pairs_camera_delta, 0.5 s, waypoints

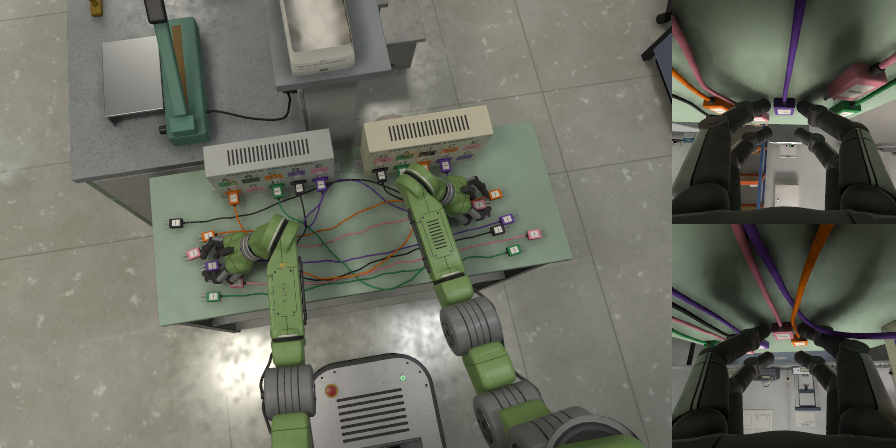R 355 -52 1189, 73 12 68, -7 -97 25, 28, tips 19 -21 146, 18 22 147, -18 20 147, -18 -20 147. L -296 97 1149, -72 29 63, 16 95 -25, 27, tips 19 21 146, 18 -22 147, -18 -21 147, -18 21 147. Base. Camera 2014, 0 -25 -97

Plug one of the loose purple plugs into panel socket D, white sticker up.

R: position x=+0 y=+0 z=+1 rotation rx=-0.1 ry=+0.0 rz=+0.0 grip=-18 thumb thumb_x=+0 thumb_y=+1 thumb_z=+0 index index_x=+0 index_y=-8 index_z=+1 middle middle_x=+0 middle_y=-11 middle_z=+0 ring ring_x=+0 ring_y=+11 ring_z=+0 | L: position x=+0 y=+1 z=+1 rotation rx=-0.2 ry=+0.0 rz=+0.0 grip=-9 thumb thumb_x=+0 thumb_y=-2 thumb_z=+0 index index_x=+0 index_y=+4 index_z=+0 middle middle_x=+0 middle_y=+9 middle_z=+0 ring ring_x=+0 ring_y=-11 ring_z=+0
